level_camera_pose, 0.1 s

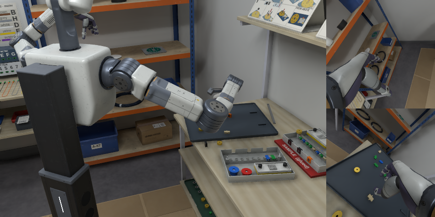R 239 711 1359, -1 100 0, -28 0 96, 24, tips 15 20 124, 15 74 125, 6 43 74, -10 40 66, -21 39 59. L -427 350 1698, 0 100 0, -41 0 -91, 96, tips 15 12 123, 21 -106 124, 4 -106 125, -13 -107 122, -28 -104 102. Base. Camera 814, -3 44 90, 100 6 0
R560678590499600500472500596024t500500500i500500500m500500500r500500500l500500500 L393588674500600500459500409096t500500500i500500500m500500500r500500500l500500500 B500500500

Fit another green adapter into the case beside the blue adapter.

R551678604499600500466500594024t500501500i500499500
